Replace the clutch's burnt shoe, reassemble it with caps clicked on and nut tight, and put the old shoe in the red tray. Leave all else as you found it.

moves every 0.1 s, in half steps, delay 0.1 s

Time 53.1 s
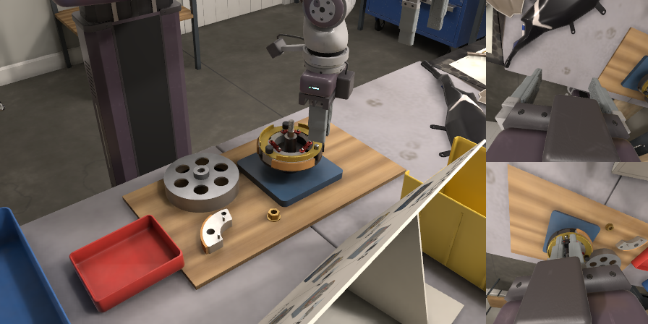C537 R528622432501600500459500409013e482517453 L583606493500600500427500432094e548490509

R422494459
R413516455
R415540455
R424560460
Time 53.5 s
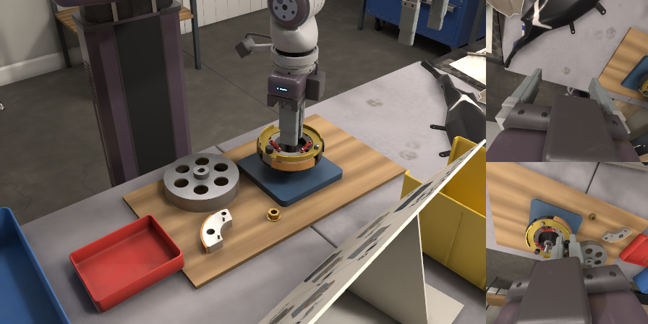C537 R514621423502600500459501409013e475510447 L583606492500600500427500432094e548490509

R440578469
R456586479
R474580489
R487564496
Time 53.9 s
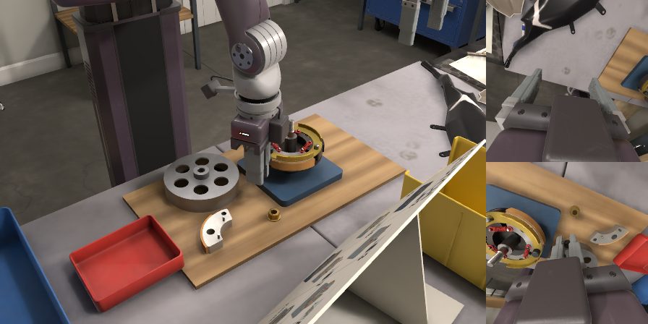C537 R501636416501600500459501409013e472520439 L583606492500600500427500432094e548490509

R494544500
R498526501
R498510499
hold
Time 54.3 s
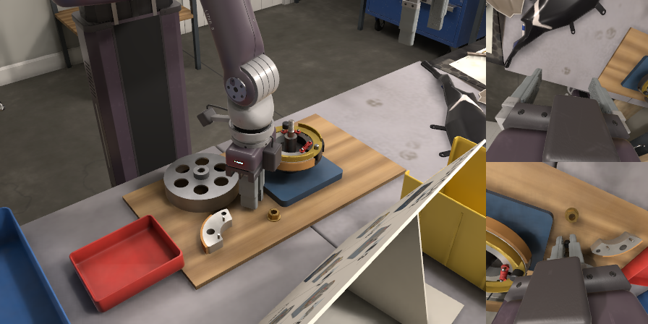C537 R500647416501600500459500409013e472529437 L583606493500600500427500432094e548490509

hold
hold
R498500501500500500510
R498500501500500500508
hold
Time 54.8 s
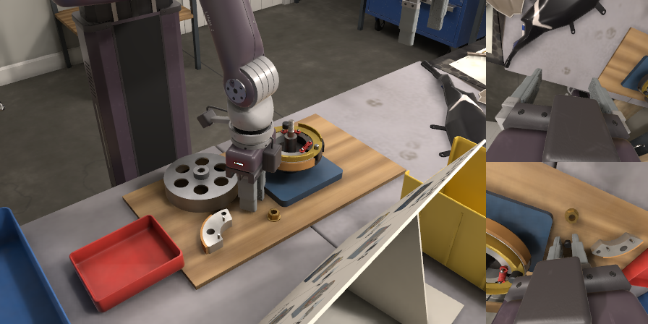C537 R500647416501600500459500409022e472529437 L583606493500600500427500432094e548490509

hold
R498490501
R498474501
R501450504500504500500
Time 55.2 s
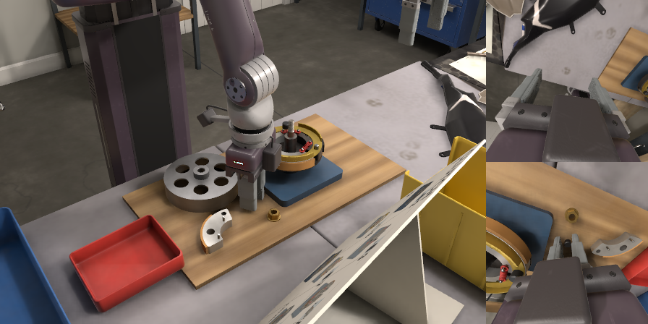C537 R500646416501600499459500409021e472529437 L583606492500600500427500432094e548490509

R504424509500510500500
R510412524500520500500
R517410542500534500500
R524418561500550500500
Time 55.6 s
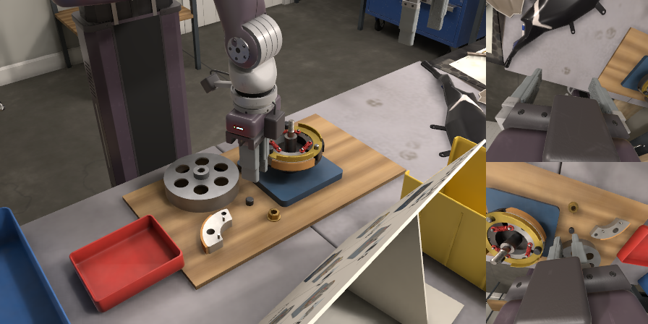C537 R501630419501600499450500414021e471516440 L583606492500600500427500432094e548490509

R533432576502564501500
R538450586502574499500
R540470592502580499500
R537492589502576501500
